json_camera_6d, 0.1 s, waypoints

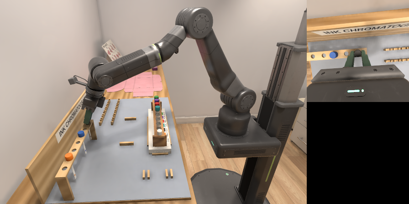R -269 69 758, -35 84 42, -3 -46 89, 21. Base. Camera 539, -3 -89 -46
{"arm": {"position": [-0.269, 0.069, 0.758], "rotation": [-0.937, -0.299, -0.182, -0.027, -0.458, 0.889], "gripper": 0.021}, "base": [0.000, 0.000, 0.000]}

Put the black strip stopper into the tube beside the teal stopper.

{"arm": {"position": [-0.270, 0.034, 0.740], "rotation": [-0.938, -0.295, -0.184, -0.031, -0.457, 0.889], "gripper": 0.000}, "base": [0.000, 0.001, 0.000]}
